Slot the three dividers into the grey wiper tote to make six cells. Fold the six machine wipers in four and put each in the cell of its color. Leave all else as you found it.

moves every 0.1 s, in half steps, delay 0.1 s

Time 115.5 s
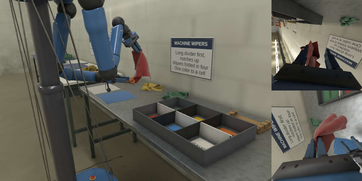C516 R505530578553578533433562459012e459547511 L482577585597504474526500597055e363543558

L501498476499480498500
L503494482499484496500
L505494481500484497500
L502500480498486501500
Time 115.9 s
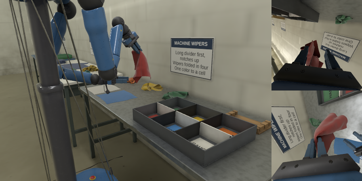C516 R505530578553578533433562459012e459547511 L482576580599502490510500599055e353540569

L500506484500490503500
hold
hold
hold
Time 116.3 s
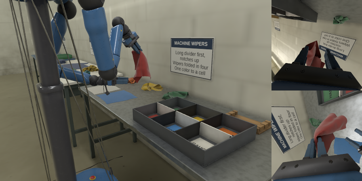C516 R505530578553578533433562459012e459547511 L483577577600504495505500600055e352540575

hold
hold
hold
L509500498498502501500
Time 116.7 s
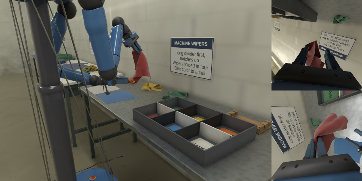C516 R505530578553578533433562459012e459547511 L483576577600503496505500600055e352540575

L516500497
L525500495501502502500
L532500492501504502500
L541502490500506503500
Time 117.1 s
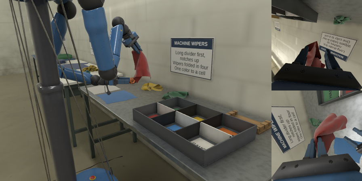C516 R505530578553578533433562459012e459547511 L487576577600504494506500600055e356542575

L549502491500506503500
L551502490500506503500
L550502488500506503500
L544502490500506503500
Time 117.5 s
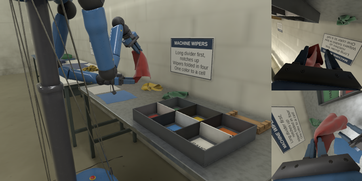C516 R505530578553578533433562459012e459547511 L498577575599506489511500599055e366546576

L535502492
L526502494500504500500
L517500496
L509500498
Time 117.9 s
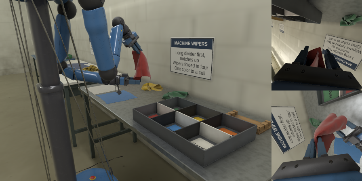C516 R505530578553578533433562459012e459547511 L505577573599507486514501599055e371548576

hold
hold
hold
hold
L499500498501500502460
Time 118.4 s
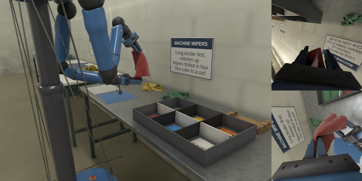C516 R505530578553578533433562459012e459547511 L506577573599507486514501599055e372548577

L499500498501500502460
L500500500500500500460
hold
L500498500500500500460
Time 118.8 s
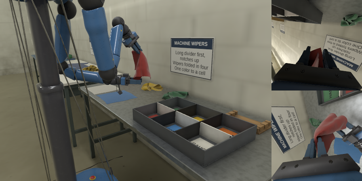C516 R505530578553578533433562459012e459547511 L506578573599507486514500599028e372548577

L500498500500500500471
hold
hold
hold
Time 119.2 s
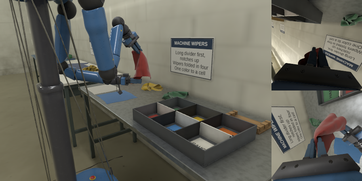C516 R505530578553578533433562459012e459547511 L506577573599507486514500599006e372548577

hold
hold
hold
hold
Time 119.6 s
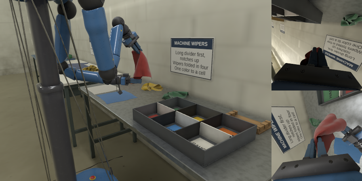C516 R505530578553578533433562459012e459547511 L506577573599507486514500599006e372548577

hold
hold
hold
hold
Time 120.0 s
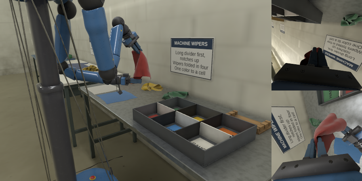C516 R505530578553578533433562459012e459547511 L506577573599507486514500599006e372548577

hold
hold
hold
hold
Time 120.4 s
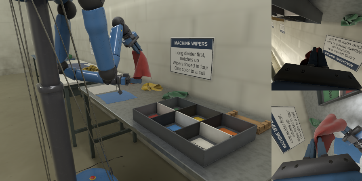C516 R505530578553578533433562459012e459547511 L506577573599507486514500599006e372548577

hold
hold
R500500497 L498494507501502502500
R501500494501500502500 L497488515505504503500
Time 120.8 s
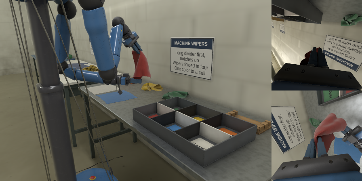C516 R505530578553578533433562459012e459547511 L505577573599508485515500599006e372548576

R502502493504500502500 L496484521511504507500
R505504493 L496482527512504508500
R508506491506498501500 L493476536514504511500
R507508489508496501500 L493472545520506515500
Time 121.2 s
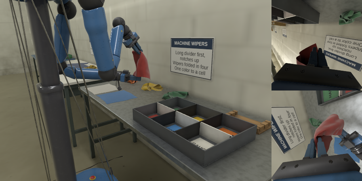C516 R506531576552578536433563460012e459548508 L504573580597515483519492598006e371547573

R508510488508498501500 L492470550521506516500
R508510488507498499500 L492468553521506516500
R508510488506498501500 L492466553524508517500
R510510490507498502500 L493464549524508517500
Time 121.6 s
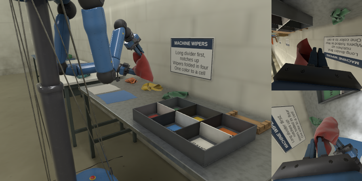C516 R508533573551576541433564463012e458549501 L502565591593530481526478594006e375548569

R511510491508496504500 L499460540521508516500
R510510490508496504500 L505454532521510514500
R510510490509496505500 L509448526521512514500
R511510491508496507500 L511444520521514514500
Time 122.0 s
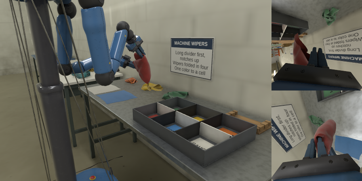C516 R510536571547575547432565465012e456550495 L503555599588544481536467587006e384550572

R512510493508496507500 L514442517521514514500
R511512491508496507500 L515442519521514514500
R511512491508496507500 L512444518521514514500
R511510491508496507500 L512444518521514514500
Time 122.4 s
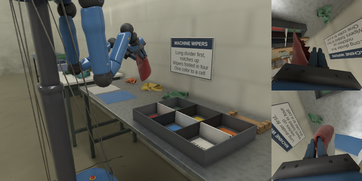C516 R512538570542574553430563466012e455550492 L506544603582554480547459578006e395551578

R509510492509496508500 L514442517521514514500
R509510492509496508500 L512442518520514512500
R511510491507498505500 L511448517519512510500
R509508492505498503500 L510456515516510510500
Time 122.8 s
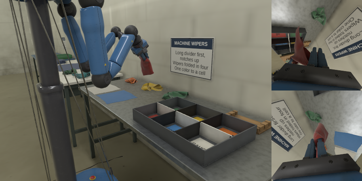C516 R515540568536572560428562469012e453551488 L509531607573566482559451564007e415548589

R507508492503498503500 L507464512512508508500
R504508492500498503497 L504472512507506505500
R501508492 L500480510
R502508490 L498488507500500500500
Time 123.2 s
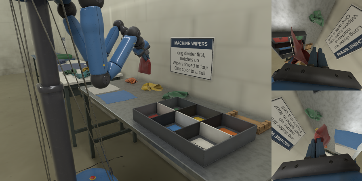C516 R516540568533570563427561470007e453551488 L510526608569571484565450557007e423545593

R502508490496502501500
hold
R501510492
R501510492494502499497
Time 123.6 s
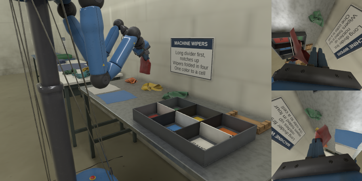C516 R516540568533570564427561471003e453551487 L510526608568571485565450557007e424545593

hold
hold
R501508492493500501505
hold
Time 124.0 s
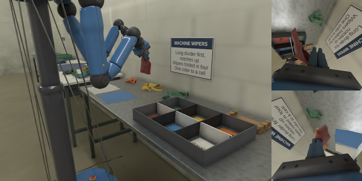C516 R516540568533569564427562471003e452551487 L510526608568571485565450557007e424545593

hold
R500500500500500500500
hold
hold
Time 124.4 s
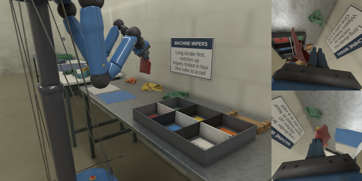C516 R516540569532568566427562472003e453551487 L510525608569571485565450557007e424544593

hold
R501506494494502499540
R501506494494502499540
R500502497497500500538
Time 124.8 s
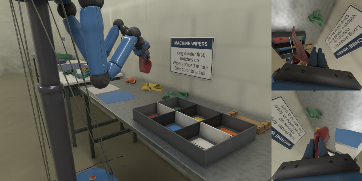C516 R516540568533569564427561471031e452551487 L510525609569571484565450558006e424544594

hold
hold
hold
hold
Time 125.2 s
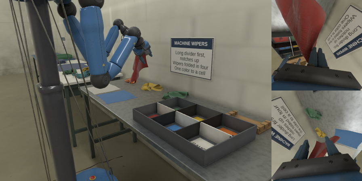C516 R516540568533570564427561471055e453551487 L510525609569571484565450558006e424544594

L500500500
hold
hold
hold
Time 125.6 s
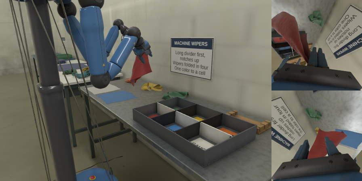C516 R516540568533570564427561471055e453551488 L510525609569571484565450558006e424544594

hold
hold
hold
hold
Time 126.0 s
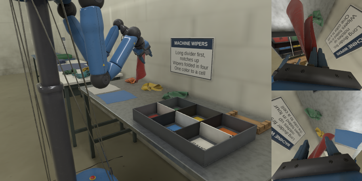C516 R516540568533570564427561471055e453551488 L510525609569571484565450558006e424544594

hold
R503508487500498503500
R507516477502498506500
R509516470508496509500
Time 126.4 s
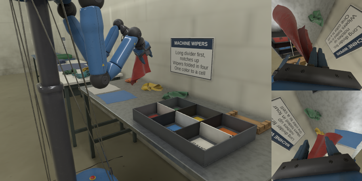C516 R517542566531570565426560470055e451551486 L510525609569571484565450558006e424544594

R509516464514492514500
R513518459519490518500
R514522457522488521500
R513526471523490525500
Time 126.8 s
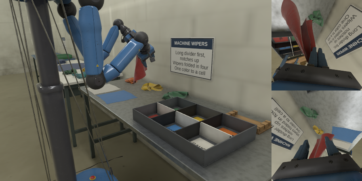C516 R519546557516563576420554473055e447551485 L510525609569571484565450558006e424544594

R507532489521492526500
R502538506520492528500
R501542517517494530500
R500544523515494531500
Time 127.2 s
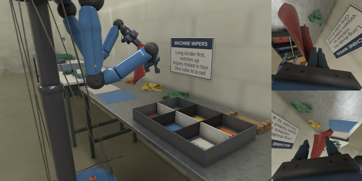C516 R520555557499552585411539475055e448551486 L510525609569571484565450558006e424544594

R500542523517494530500
R499542521517496530500
R501542520515496531500
R501542520517494530500
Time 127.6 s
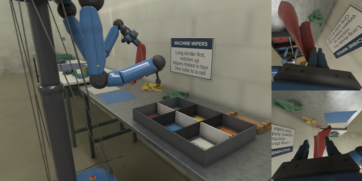C516 R520563562486541590406523475055e452551487 L510525609569571484565450558006e424544594

R501542520516494529500
R502536519513494526500
R500528516512496521500
R499522511508498516500
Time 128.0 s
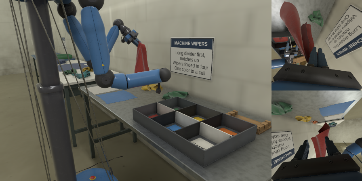C516 R521572566475526593404505473055e458550488 L510525609569571484565450558006e424544594

R501514507504498512500
R500506503
R500502500501500502500
hold
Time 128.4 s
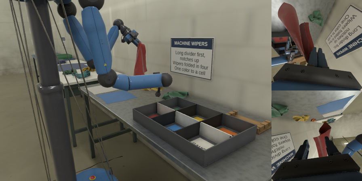C516 R521574567472520594404499472055e461550489 L510525609569571484565450558006e424544594

hold
hold
hold
hold
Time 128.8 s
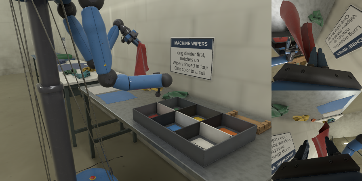C516 R521574567472520594404499472055e461550489 L510525609569571484565450558006e424544594

hold
hold
hold
hold
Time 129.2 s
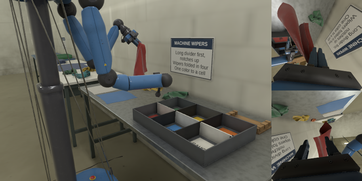C516 R521574567472520594404499472055e461550489 L510525609569571484565450558006e424544594

hold
hold
hold
hold
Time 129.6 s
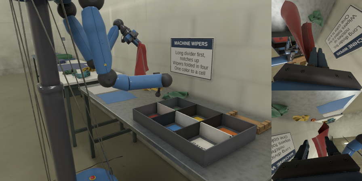C516 R521574567472520594404499472055e461550489 L510525609569571484565450558006e424544594

hold
hold
hold
hold
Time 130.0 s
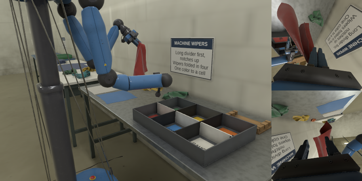C516 R521574567472520594404499472055e461550489 L510525609569571484565450558006e424544594

hold
hold
hold
hold
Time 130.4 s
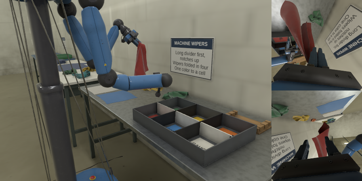C516 R521574567472520594404499472055e461550489 L510525609569571484565450558006e424544594

hold
hold
hold
hold
